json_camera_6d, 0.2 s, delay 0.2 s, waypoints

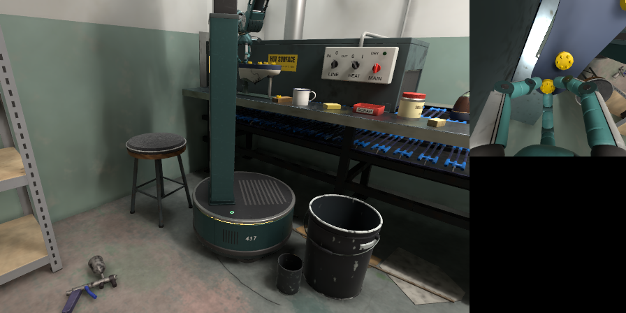R 53 -590 1640, -4 94 35, -69 23 -68, 23, tips 0 -20 151, 17 10 152, -17 10 152. Base. Camera 910, 3 -93 -35
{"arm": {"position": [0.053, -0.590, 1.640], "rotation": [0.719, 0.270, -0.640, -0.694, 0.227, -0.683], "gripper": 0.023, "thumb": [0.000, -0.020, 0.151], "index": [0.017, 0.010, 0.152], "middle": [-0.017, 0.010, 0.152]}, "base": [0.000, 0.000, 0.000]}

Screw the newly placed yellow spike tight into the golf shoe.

{"arm": {"position": [0.052, -0.590, 1.641], "rotation": [-0.083, 0.349, -0.934, -0.996, -0.056, 0.067], "gripper": 0.008, "thumb": [0.000, -0.019, 0.150], "index": [0.015, 0.009, 0.151], "middle": [-0.015, 0.009, 0.150]}, "base": [0.000, 0.000, 0.000]}
